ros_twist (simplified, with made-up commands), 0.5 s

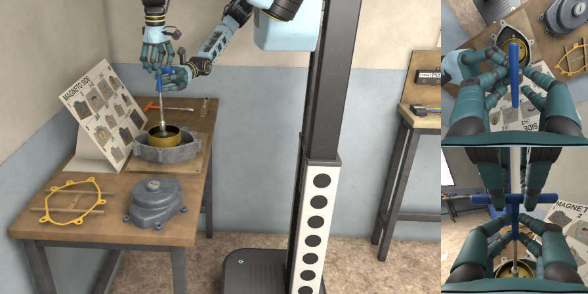R 417 -20 1110, 47 88 -1, 88 -47 0, 6, tips 19 -10 131, 19 12 131, -19 12 131, -19 -10 131. L 421 -12 1161, 0 0 -100, 47 88 0, 23, tips 18 20 131, 19 -19 131, -19 -20 131, -19 20 131. Base. Camera 157 1164 1520, 5 -88 -47, -100 -6 0

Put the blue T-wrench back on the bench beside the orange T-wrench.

right_twist: {linear: {x: -0.001, y: 0.000, z: 0.007}, angular: {x: 0.00, y: 0.00, z: 0.00}}
right_gripper: {position: 0.000}
right_thumb: {thumb_x: 0.000, thumb_y: 0.000, thumb_z: 0.000}
right_index: {index_x: 0.000, index_y: 0.000, index_z: 0.000}
right_middle: {middle_x: 0.000, middle_y: 0.000, middle_z: 0.000}
right_ring: {ring_x: 0.000, ring_y: 0.000, ring_z: 0.000}
left_twist: {linear: {x: -0.017, y: 0.083, z: 0.081}, angular: {x: 0.00, y: 0.00, z: -0.72}}
left_gripper: {position: 0.023}
left_thumb: {thumb_x: 0.000, thumb_y: 0.000, thumb_z: 0.000}
left_index: {index_x: 0.000, index_y: 0.000, index_z: 0.000}
left_middle: {middle_x: 0.000, middle_y: 0.000, middle_z: 0.000}
left_ring: {ring_x: 0.000, ring_y: 0.000, ring_z: 0.000}
cmd_vel: {linear: {x: 0.000, y: 0.000}, angular: {z: 0.000}}
